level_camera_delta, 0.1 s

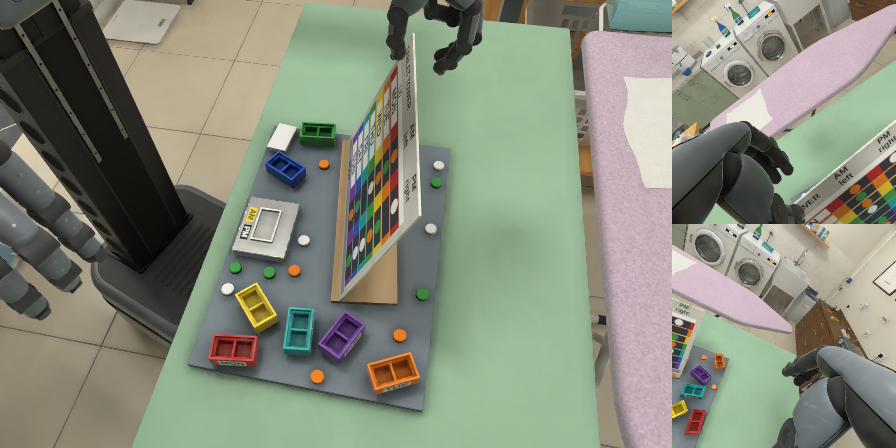R -225 286 195, 0 100 0, 86 0 -52, 96, tips 17 -13 122, 29 106 123, 6 107 125, -18 107 121. L 89 384 487, -19 98 2, -98 -19 11, 33, tips 17 -20 123, 26 -70 125, 6 -71 125, -13 -40 67. Base. Camera 674, -2 83 55, 100 2 0

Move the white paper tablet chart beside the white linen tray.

R500500501500500500500t500500500 L496521479500494500492t500493499i500503499m500504499r500500499 B500500500
